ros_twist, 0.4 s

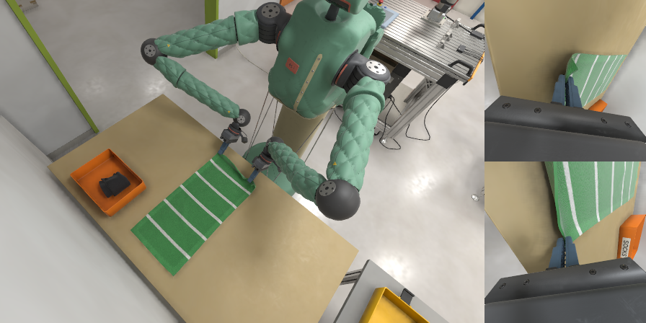R 495 -122 833, 68 2 -74, 74 0 68, 4. L 508 93 835, 68 -1 -73, 73 0 68, 4. Base. Camera 1014 336 1924, -44 -27 -86, -66 74 10

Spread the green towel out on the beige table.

right_twist: {linear: {x: -0.012, y: -0.002, z: 0.005}, angular: {x: 0.00, y: 0.02, z: -0.02}}
right_gripper: {position: 0.030}
left_twist: {linear: {x: -0.011, y: -0.001, z: 0.007}, angular: {x: 0.00, y: 0.03, z: 0.00}}
left_gripper: {position: 0.025}
cmd_vel: {linear: {x: 0.000, y: 0.000}, angular: {z: 0.003}}
